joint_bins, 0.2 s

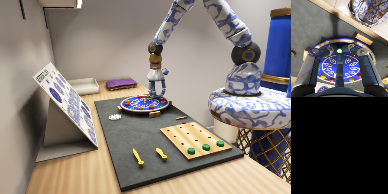R joints 33 29 -8 117 7 34 -132, 374 -262 875, 1 -1 -100, 6 100 -1, 13, tips 0 -15 145, 13 8 145, -11 8 145. Torso joints 532. Base. Camera 741 656 1176, -30 -91 -29, -94 33 -4

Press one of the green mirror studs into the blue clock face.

127 121 127 129 126 134 129 8 128 108 146 150 142 158 107 141 159 128 128 128 128
